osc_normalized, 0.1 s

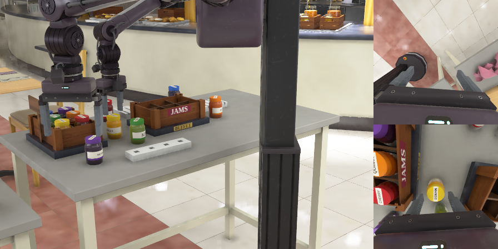R 470 -253 108, 0 1 -100, -57 -82 0, 62. L 401 423 244, 0 0 -100, 100 -2 0, 110. Base. Camera 45 1484 586, 8 -95 -29, -100 -8 -2

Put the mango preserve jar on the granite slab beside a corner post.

[-0.001, 0.002, -0.033, 0.000, 0.000, 0.000, -0.13, 0.000, 0.000, 0.000, 0.000, 0.000, 0.000, -1.00, 0.000, 0.000, 0.000]
